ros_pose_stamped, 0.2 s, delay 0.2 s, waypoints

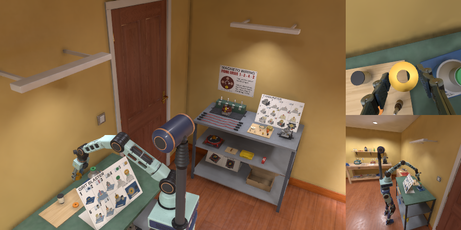R 753 -49 980, 40 -5 -92, -12 -99 0, 57. Base. Camera -415 1130 2307, 32 -82 -48, -93 -37 1
pose: {position: {x: 0.7525, y: -0.0490, z: 0.9801}, orientation: {x: 0.977, y: -0.058, z: 0.205, w: 0.012}}
gripper: {position: 0.0568}
base: {forward: 0.0000, left: 0.0000, turn_left: 0.000}

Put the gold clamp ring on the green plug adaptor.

pose: {position: {x: 0.7374, y: -0.0880, z: 1.0029}, orientation: {x: 0.976, y: -0.080, z: 0.204, w: 0.016}}
gripper: {position: 0.0475}
base: {forward: -0.0001, left: -0.0002, turn_left: 0.000}
